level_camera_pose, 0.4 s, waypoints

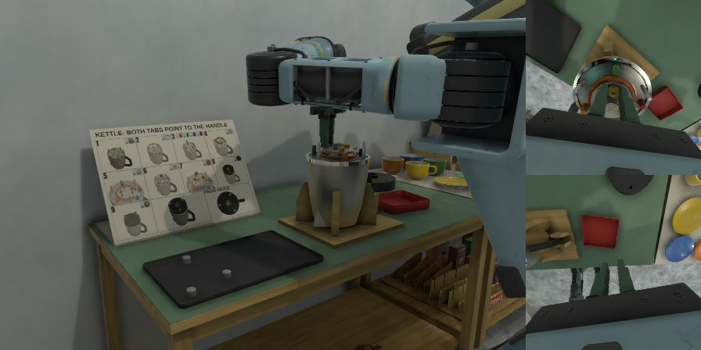R 468 99 1238, 1 100 -1, 71 0 71, 16. L 165 168 1061, 1 100 -1, 52 1 85, 21. Base. Camera 395, 0 23 97, 100 0 0
R617525559501600499571500571016 L541542515501600499552501585021 B500500500

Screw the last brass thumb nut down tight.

L541542515501600499482501598021
